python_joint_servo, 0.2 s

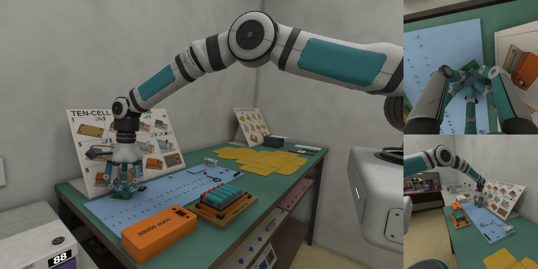R joints -11 62 58 7 61 77, 740 158 24, -4 10 -99, 34 -93 -10, 16, tips 0 -18 143, 23 -6 146, 9 12 143, -8 11 142, -24 -6 146. Torso joints 647. Base. Camera 221 526 305, 53 -83 -16, -84 -54 3
arm.servo_j([-0.190, 1.083, 1.012, 0.119, 1.066, 1.349])
arm.gripper.move(0.016)
arm.move_thumb(0.000, -0.018, 0.143)
arm.move_index(0.023, -0.006, 0.146)
arm.move_middle(0.009, 0.012, 0.143)
arm.move_ring(-0.008, 0.011, 0.142)
arm.move_little(-0.024, -0.006, 0.146)
torso.move(0.647)
base.move(0.000, 0.000, 0.000)

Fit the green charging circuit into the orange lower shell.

arm.servo_j([-0.191, 1.068, 1.014, 0.117, 1.079, 1.352])
arm.gripper.move(0.015)
arm.move_index(0.014, -0.005, 0.142)
arm.move_middle(0.008, 0.012, 0.143)
arm.move_little(-0.015, -0.005, 0.142)
